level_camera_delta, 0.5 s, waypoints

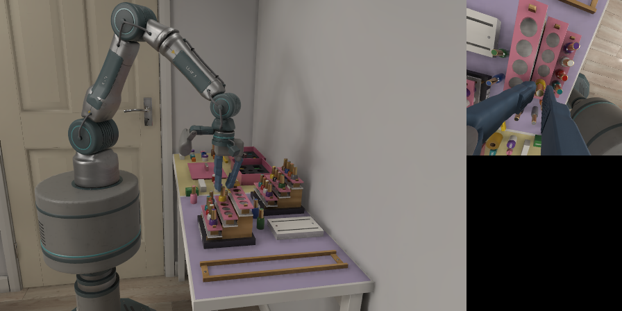R -27 391 1016, -4 100 -2, -98 -4 -20, 17. Base. Camera 1305, 1 28 96, 100 -3 0

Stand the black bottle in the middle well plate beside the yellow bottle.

R501482535501500500513 B500500500
